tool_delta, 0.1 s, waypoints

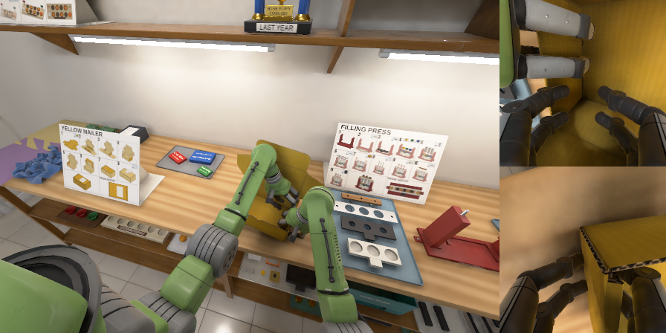R 156 663 382, -13 96 24, -85 -23 48, 4, tips 19 -4 143, 18 16 143, -18 19 144, -18 0 143. L 144 609 458, 40 91 -7, -83 39 41, 32, tips 18 24 146, 18 -23 146, -18 -24 146, -18 24 146. Base. Camera 680, 0 67 75, 100 0 0

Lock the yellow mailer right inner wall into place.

R501500499500500500496t500514492i500478489m500474488r500524483 L498494486516499492492t500497500i500505500m500503500r500496500 B500500500
